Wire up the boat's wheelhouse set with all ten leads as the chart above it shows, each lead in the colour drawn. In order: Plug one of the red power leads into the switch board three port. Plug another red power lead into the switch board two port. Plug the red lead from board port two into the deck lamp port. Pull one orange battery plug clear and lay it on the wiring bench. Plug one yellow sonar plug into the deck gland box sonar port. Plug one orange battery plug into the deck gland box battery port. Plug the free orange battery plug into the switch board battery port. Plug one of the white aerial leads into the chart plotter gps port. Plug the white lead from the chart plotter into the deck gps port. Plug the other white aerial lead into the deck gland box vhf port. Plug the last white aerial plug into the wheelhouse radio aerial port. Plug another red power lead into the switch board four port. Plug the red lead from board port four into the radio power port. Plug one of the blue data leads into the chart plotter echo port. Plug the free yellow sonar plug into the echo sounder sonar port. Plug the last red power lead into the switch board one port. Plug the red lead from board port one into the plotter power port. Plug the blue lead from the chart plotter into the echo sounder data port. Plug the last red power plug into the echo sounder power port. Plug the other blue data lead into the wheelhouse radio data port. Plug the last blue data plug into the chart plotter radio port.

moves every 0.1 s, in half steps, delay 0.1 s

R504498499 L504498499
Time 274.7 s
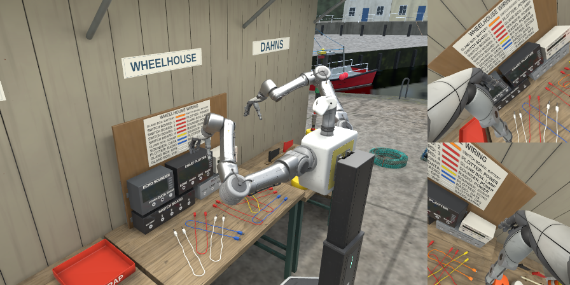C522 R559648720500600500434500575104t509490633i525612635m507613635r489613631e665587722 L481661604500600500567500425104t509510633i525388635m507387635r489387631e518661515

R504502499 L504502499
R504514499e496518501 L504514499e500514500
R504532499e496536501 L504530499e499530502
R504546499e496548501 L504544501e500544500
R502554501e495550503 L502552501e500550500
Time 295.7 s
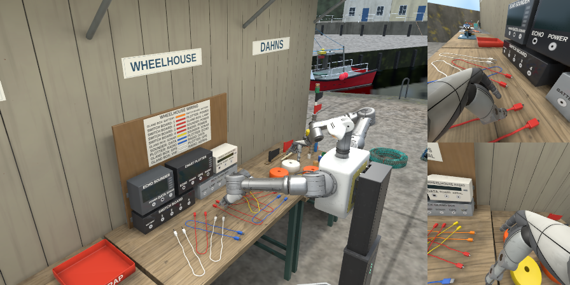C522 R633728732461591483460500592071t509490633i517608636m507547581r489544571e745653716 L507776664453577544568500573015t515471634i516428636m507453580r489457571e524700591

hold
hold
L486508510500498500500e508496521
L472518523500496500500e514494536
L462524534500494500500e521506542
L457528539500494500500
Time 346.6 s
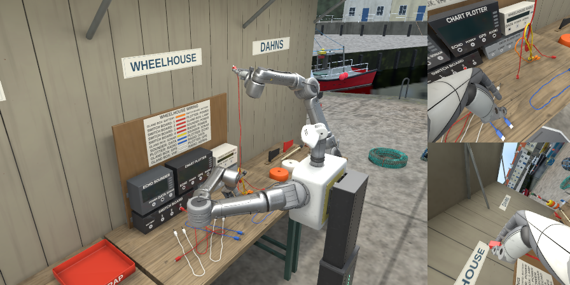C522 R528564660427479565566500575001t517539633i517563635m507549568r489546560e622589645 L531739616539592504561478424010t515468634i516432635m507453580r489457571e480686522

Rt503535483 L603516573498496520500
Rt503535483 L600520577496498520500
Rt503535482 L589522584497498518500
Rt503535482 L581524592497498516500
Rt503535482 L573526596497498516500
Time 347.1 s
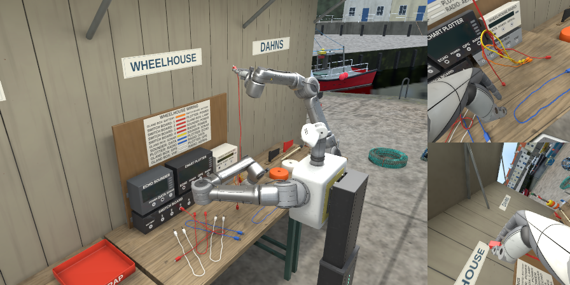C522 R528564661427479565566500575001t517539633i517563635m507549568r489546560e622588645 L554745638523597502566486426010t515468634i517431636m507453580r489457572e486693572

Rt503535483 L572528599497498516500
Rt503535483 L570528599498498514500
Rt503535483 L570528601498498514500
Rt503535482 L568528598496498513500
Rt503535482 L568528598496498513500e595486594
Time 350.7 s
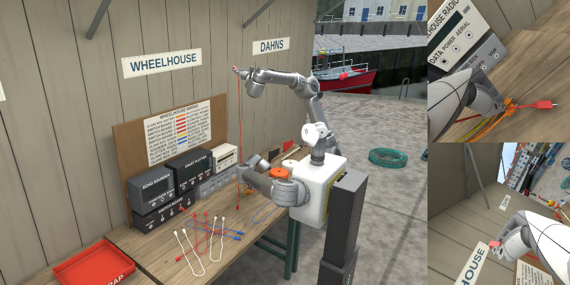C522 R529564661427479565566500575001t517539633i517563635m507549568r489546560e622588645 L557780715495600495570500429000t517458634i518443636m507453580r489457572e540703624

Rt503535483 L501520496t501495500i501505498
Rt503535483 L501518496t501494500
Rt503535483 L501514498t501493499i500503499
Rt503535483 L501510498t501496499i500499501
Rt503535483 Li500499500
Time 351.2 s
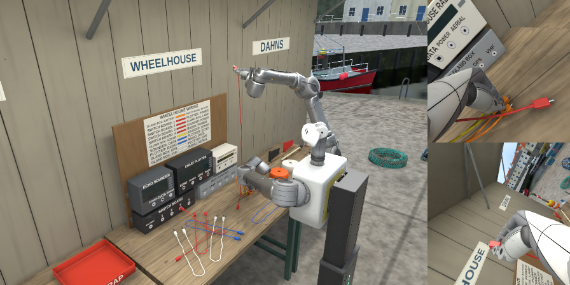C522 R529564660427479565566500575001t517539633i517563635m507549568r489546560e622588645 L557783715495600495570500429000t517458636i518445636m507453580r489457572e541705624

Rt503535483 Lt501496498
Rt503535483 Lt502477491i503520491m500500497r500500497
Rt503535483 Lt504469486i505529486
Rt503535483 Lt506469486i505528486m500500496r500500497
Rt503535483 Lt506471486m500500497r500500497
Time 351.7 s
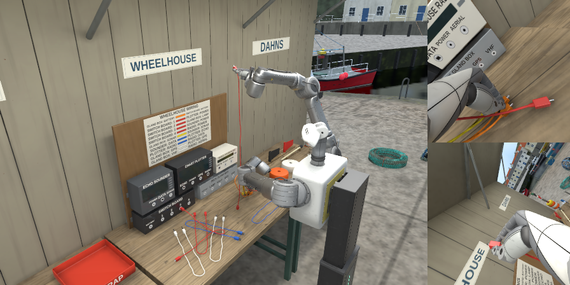C522 R529564661427479565566500575001t517539633i517563635m507549568r489546560e622588645 L557784715495600495570500429000t518455635i519446635m507453577r489456569e541705624

R499488504501496502500t503535483 Lt504481492i503517493m500500497r500500497
R494472513503488503500t503535483 Lt502490496i502508497m500500497r500500497
R489454524505480506500t503535483 Lt501497498i501501499m500500497r500499497
R484442533505474510500t503535483 L501508498t501497498m500500497r500499497
R481436534507470511500t503535483 Lt503486494i503516493r500499498
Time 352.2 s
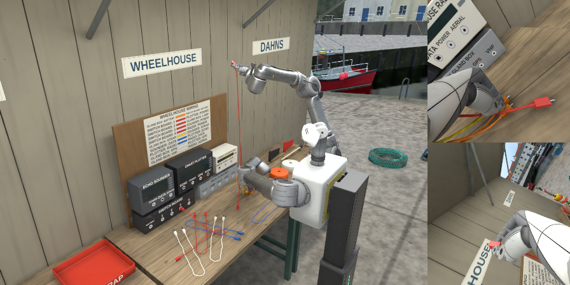C522 R526557664421475556558500581001t517539633i517563635m507549568r489546560e624588648 L557784715495600495570500429000t517457634i519445635m507453573r489456564e541705624

R479434533509470511500t503535483 Lt505475489i505526487m500499498r500499499
R482432532507468512500t503535483 Lt506471487i503529484m500499498r500499498
R480432531507468512500t503535483 Li499526486m500499498r500499498
R482436530505472512500t503535483 Li504528485m500500498r500499498
R484442524503478509500t503535483 Li505529485m500500498
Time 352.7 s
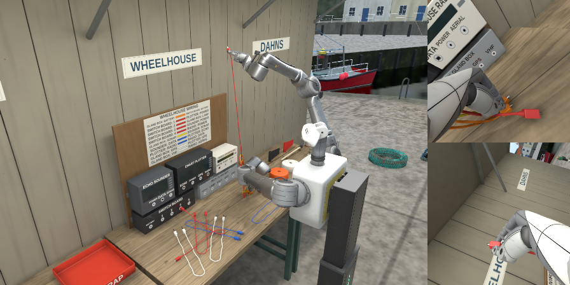C522 R520538673412463530532500595001t517539633i517563635m507549568r489546560e628591660 L557784715495600495570500429000t518455634i519446635m507452569r489454561e541705624

R486446519504482507500t502535483
R486448512504486507500t502535483 Lt506471488i506530484
R486448510502488507500t502535483 Lt504470488
R486450510501488504500t502535483 Lt504468486
R490452514501488504500t502535483 Lt506472488i505522489
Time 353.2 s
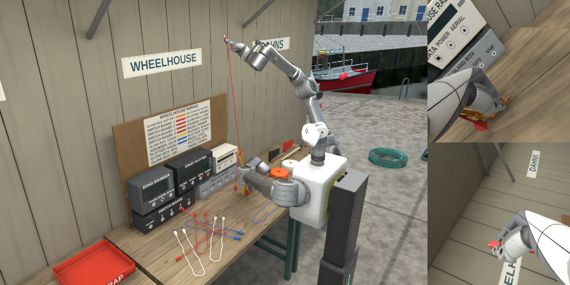C522 R516525677411458518520500598001t517539633i517563635m507549568r489546560e624592661 L557784715495600495570500429000t517457635i519448635m507452568r489454561e541705624

R491456516503488505500t502535483 Lt503484494i502510496m500499498r500499498
R491462514503490505500t502535483 Lt502490496i501504498m500499497
R491468510501492504500t502535483 Lt501496498i501498500m500499499r500499499
R493478504501494504500t502535483 Li500499500m500501503r500501503
Rt502535483 Lt501495498i500499500m500502506r500502504
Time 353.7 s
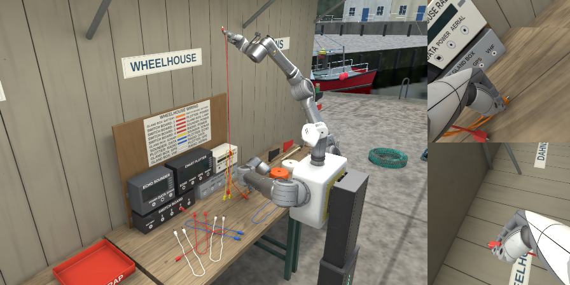C522 R514516681411455510511500599001t517539633i517563635m507549568r489546560e620594659 L557784715495600495570500429000t517458635i519446635m507451567r489453560e541705624

Rt502535483 Lr500502504
Rt502535483 Lt501495498m500501504r500501503
Rt502535483 Li500499500
Rt502535483 Lt501496498
Rt502535483 Lm500500501r500500501
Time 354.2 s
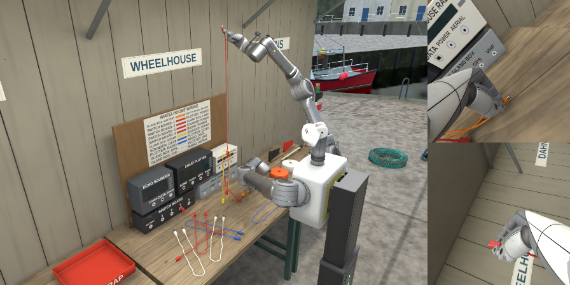C522 R514515681412454510511500599001t517539633i517563635m507549568r489546560e620594659 L557784715495600495570500429000t517458634i519446634m507453573r489455564e541705624

R497500495t502535483 Li501499500
Rt502535483
Rt502535483 Li500498501
Rt502535483
Rt502535483 Lt501497499
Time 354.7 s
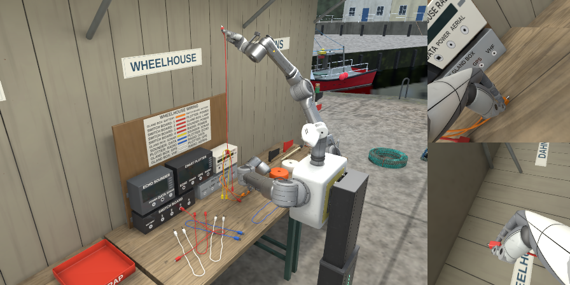C522 R514515681412454510511500599001t517539633i517563635m507549568r489546560e619594659 L557784715495600495570500429000t517458634i519446634m507453573r489455565e541705624

Rt502535483
Rt502535483
Rt502535483
Rt502535483
Rt502535483
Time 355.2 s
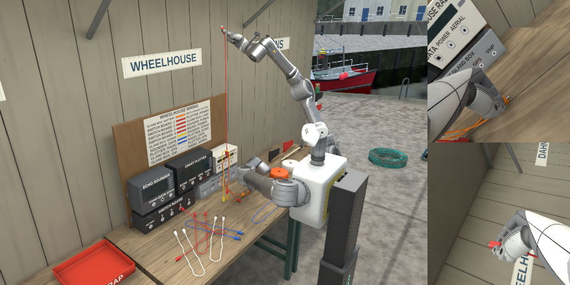C522 R514515681412454510511500599001t517539633i517563635m507549568r489546560e619594659 L557784715495600495570500429000t517459634i519446634m507453573r489455565e541705624

Rt502535483
Rt502535483
Rt502535483
Rt502535483 Li500497501
Rt502535483
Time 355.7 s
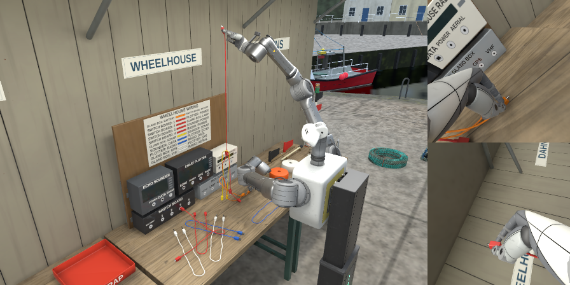C522 R514515681412454510511500599001t517539633i517563635m507549568r489546560e619594659 L557784715495600495570500429000t517459634i519446634m507453573r489455565e541705624

Rt502535483
Rt502535483
Rt502535483
Rt502535483
Rt502535483 Lt501497499
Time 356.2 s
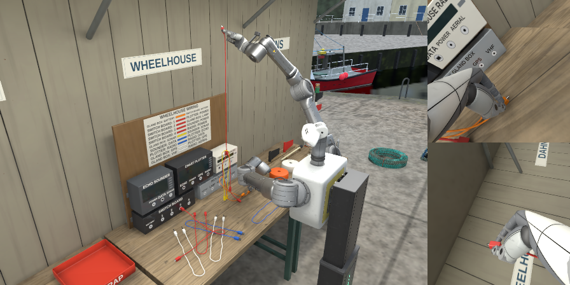C522 R514515681412454510511500599001t517539633i517563635m507549568r489546560e619594659 L557784715495600495570500429000t517459634i519446634m507453573r489455565e541705624

Rt502535483
Rt502535483
Rt502535483
Rt502535483
Rt502535483
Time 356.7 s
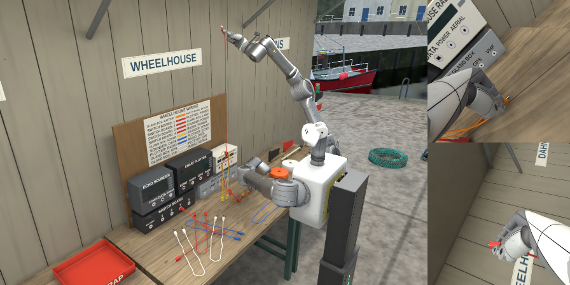C522 R514515681412454510511500599001t517539633i517563635m507549568r489546560e619594659 L557784715495600495570500429000t517459633i519446634m507453573r489455565e541705624

Rt502535483
Rt502535483
Rt502535483
Rt502535483
Rt502535483
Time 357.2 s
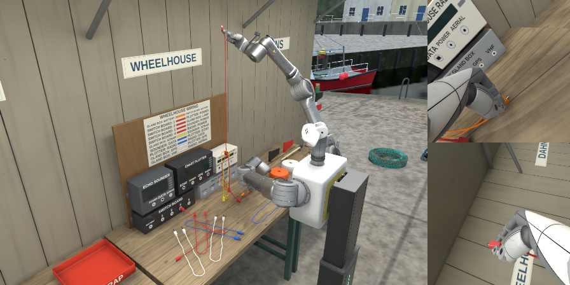C522 R514515681412454510511500599001t517539633i517563635m507549568r489546560e619594659 L557784715495600495570500429000t517459633i519446634m507453573r489455565e541705624

Rt502535483 Lt501497499
Rt502535483
Rt502535483
Rt502535483
Rt502535483
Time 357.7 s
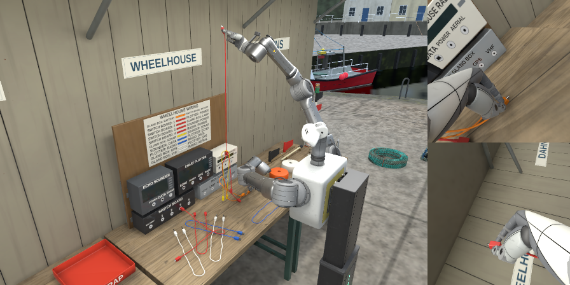C522 R514515681412454510511500599001t517539633i517563635m507549568r489546560e619594659 L557784715495600495570500429000t517459633i519446634m507453573r489455565e541705624

Rt502535483 Lt500498499i500497501
Rt502535483
Rt502535483
Rt502535483
Rt502535483
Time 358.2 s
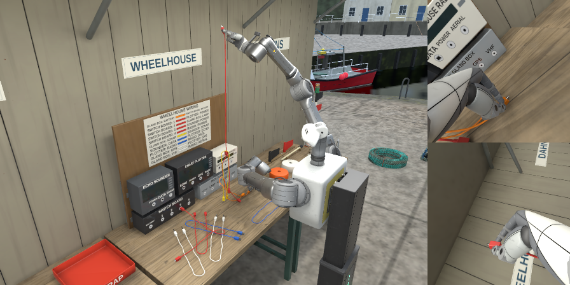C522 R514515681412454510511500599001t517539633i517563635m507549568r489546560e619594659 L557784715495600495570500429000t517459633i520446634m507453573r489455565e541705624

Rt502535483 Lt501497499
Rt502535483
Rt502535483
Rt502535483
Rt502535483
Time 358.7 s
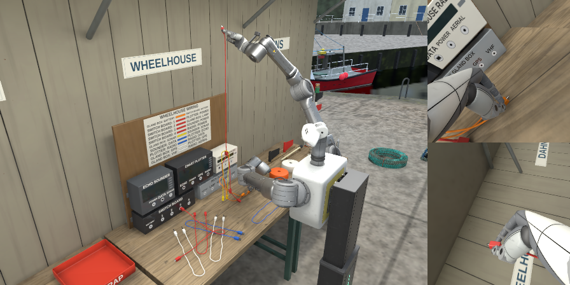C522 R514515681412454510511500599001t517539633i517563635m507549568r489546560e619594659 L557784715495600495570500429000t517459633i520446634m507453573r489455565e541705624

Rt502535483
Rt502535483
Rt502535483
Rt502535483
Rt502535483 L501504496
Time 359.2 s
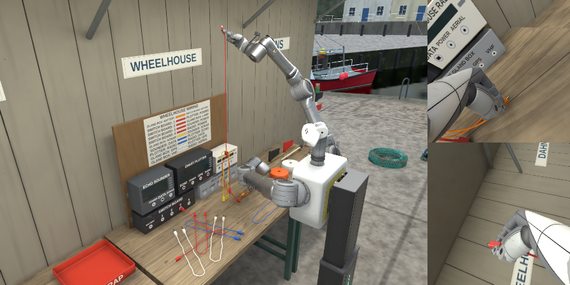C522 R514515681412454510511500599001t517539633i517563635m507549568r489546560e619594659 L557784715495600495570500429000t517459633i520446634m507453573r489455565e541705624

Rt502535483 L501492496
Rt502535483 L501476496
Rt502535483 L501458496
Rt502535483 L505446491t501494498i501504498m500500501r500501501
Rt502535483 L516444469501500498500t500500499i500499500m500500502r500501502e467476492
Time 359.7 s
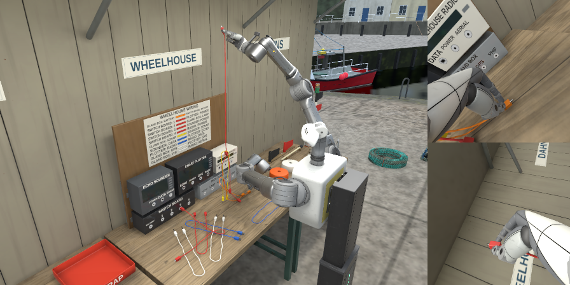C522 R514516681412454510511500599001t517539633i517563635m507549568r489546560e619594659 L557777715495600495570500429000t517457632i520443635m507453574r489455565e538700624

Rt502535483 L527444446t498509501i499491502m500500505r500501504e451478481
Rt502535483 L537446421501500498500t498515501i499485501m500500506r500501505
Rt502535483 L545448409501500498500t498512502i498488501
Rt502535483 L547450401501500498500t499506501i498494500
Rt502535483 L539452401t500502501i498497500
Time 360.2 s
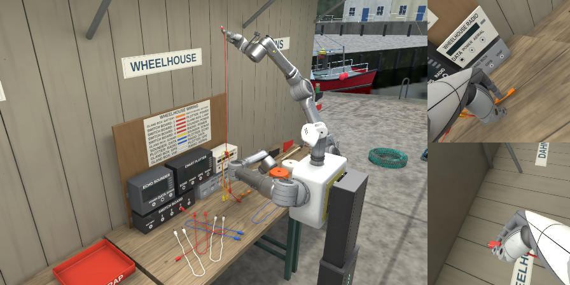C522 R513516681412454510511500599001t517539633i517563635m507549568r489546560e619594659 L565765698496600497570501428012t515469634i518430636m507453580r489457571e528694620

Rt502535483 L508456400499500498500t500504500i499496499e445482467
Rt502535483 L477462399501498496500i499495499
Rt502535483 L454466396502498494500
Rt502535483 L444468397501500496500t500501500i499498500
Rt502535483 L442470396501500496500
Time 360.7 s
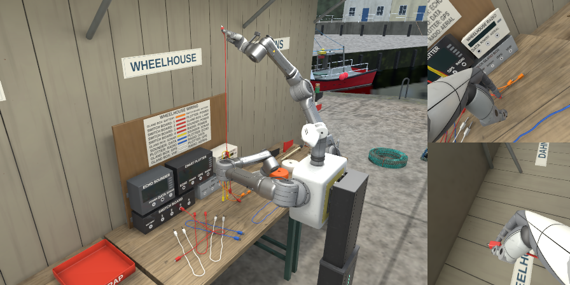C522 R513516681412454510511500599001t517539633i517563635m507549568r489546560e619594659 L561753670499600501570501429019t515473634i516424636m507453580r489457571e507686605

Rt502535483 L444470397501500496500t500499500e423486411
Rt502535483 L444470397501500496500
R507498496t502535483 L443470399501500496500
R522498496499504498500t502535483i508462478 L439472400502500494500
R544496495499508496500t502535483 L434476400502500494500
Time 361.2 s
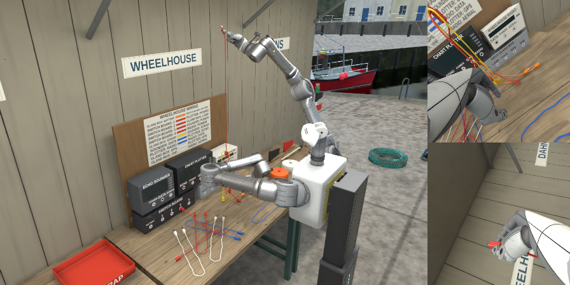C522 R514516681412454510512500599001t517539633i517563635m507549568r489546560e620594659 L547746646503600504570501429018t515473634i516424636m507453580r489457571e492682586

R565494493500512494500t502535483 L426480406502500494500
R577496494500514494500t502535483 L420486413504498495500
R581496495498514493500t502535483 L417490416504498495500
R578496497498514493500t502535483 L414490417504500493500
R576494496498516493500t502535483 L414490419506500494500
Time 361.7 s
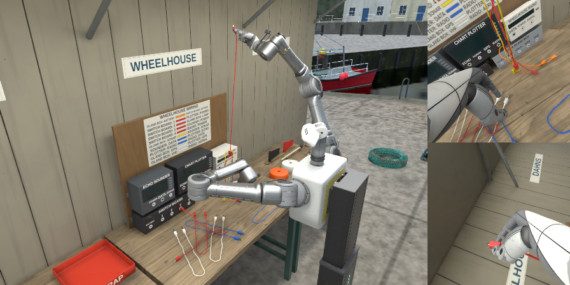C522 R533515680411460522524500597001t517539633i517563635m507549568r489546560e635590662 L524742621509599508570500429018t515473634i516424636m507453580r489457571e479674537

R576496496498516493500t502535483 L417490422506500494500
R576496498498514493500t502535483 L429492432504500495500
R574496510498514493500t502535483 L447494448503500497500
R570496532497514495500t502535483 L473496473
R564498551497514495500t502535483 L492498493
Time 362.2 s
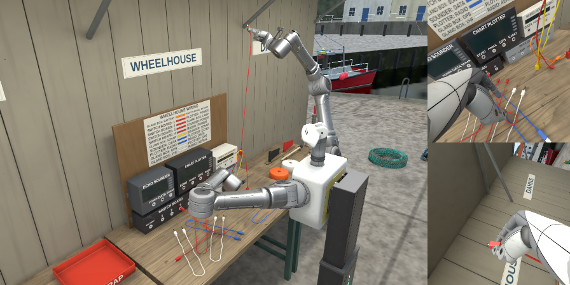C522 R552515682413465534537500593001t517539633i517563635m507549568r489546560e647589663 L508740606513598512570500429018t515473634i516424636m507453580r489457571e485669505

R559500560497516495500t502535483
R557500561495516494500t502535483
R556498555495514494500t502535483
R558498551497514495500t502535483e528506511
R561498552497514495500t502535483
